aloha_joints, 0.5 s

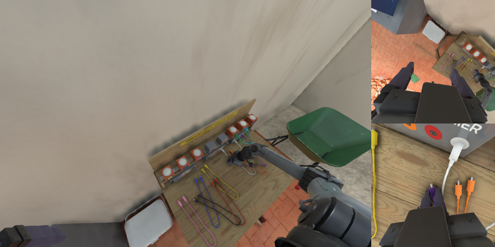R joints -14 51 -9 69 -44 -11 26, 311 -534 16, 25 14 -96, 49 -87 0, 12. L joints 162 43 -120 129 -77 53 -169, 321 210 653, 0 0 -100, 38 -92 0, 94. Torso joints 629. Base. Camera 221 -44 955, 50 -36 -79, -58 -81 0
[2.831, 0.744, -2.100, 2.259, -1.341, 0.918, -2.945, 1.00, -0.245, 0.896, -0.154, 1.197, -0.773, -0.186, 0.450, 0.13, 0.629, 0.000, 0.000, 0.000]

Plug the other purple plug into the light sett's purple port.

[2.830, 0.743, -2.100, 2.258, -1.341, 0.917, -2.944, 1.00, -0.358, 0.952, -0.083, 1.293, -0.779, -0.165, 0.501, 0.00, 0.629, 0.000, 0.000, 0.001]
